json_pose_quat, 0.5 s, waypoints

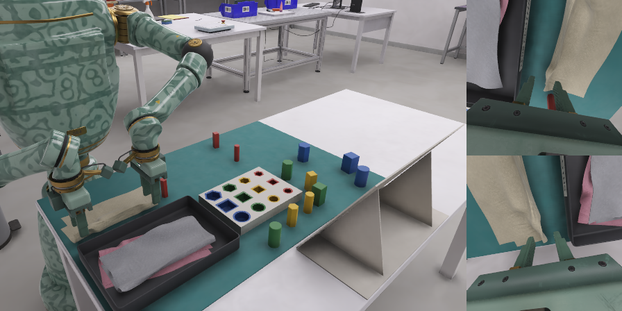R 477 -132 801, -3 0 -100, 100 0 -3, 38. L 479 62 803, -2 0 -100, -100 0 2, 38. Base. Camera 1206 -291 1367, -65 58 -49, 66 75 1
{"right": {"position": [0.477, -0.132, 0.801], "rotation": [0.010, -0.707, -0.707, 0.009], "gripper": 0.038}, "left": {"position": [0.479, 0.062, 0.803], "rotation": [0.005, 0.707, -0.707, -0.007], "gripper": 0.038}, "base": [0.000, 0.000, 0.000]}

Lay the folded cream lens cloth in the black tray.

{"right": {"position": [0.475, -0.126, 0.794], "rotation": [0.006, -0.707, -0.707, 0.006], "gripper": 0.049}, "left": {"position": [0.479, 0.062, 0.796], "rotation": [0.006, 0.707, -0.707, -0.007], "gripper": 0.046}}
